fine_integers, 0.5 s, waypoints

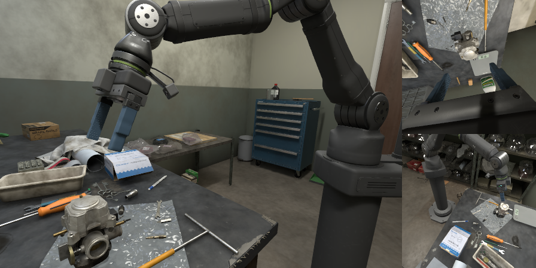R 722 325 225, 28 29 -91, -71 71 0, 94. Camera 551 687 313, -1 -98 -21, -100 0 2
72250,32540,22454,-10530,25392,2245,9365

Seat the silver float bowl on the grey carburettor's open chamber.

done
